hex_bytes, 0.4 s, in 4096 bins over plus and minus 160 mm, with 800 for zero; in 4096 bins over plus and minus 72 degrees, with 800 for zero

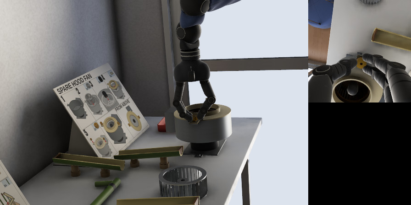R 87 460 1555, 0 100 0, -99 0 14, 12, tips 0 -17 176, 15 16 177, -15 19 178. Base. Camera 1412, -2 26 97, 100 9 0

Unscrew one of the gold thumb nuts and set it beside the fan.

7EA8087FD7FF80137EFFF8007E3814800813811800800800800800800
